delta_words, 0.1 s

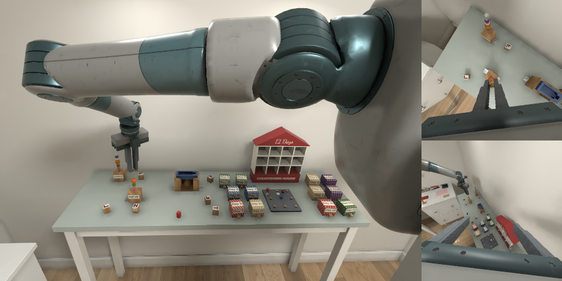R 455 64 752, -69 65 32, 52 13 85, 128. L -307 493 746, -10 99 9, 70 0 71, 13. Base. Camera 662, 2 43 90, 100 -4 0

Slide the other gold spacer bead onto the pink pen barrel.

R right 0 tipaway 0 L left 1 near 1 tipright 1 close 3 B500500500
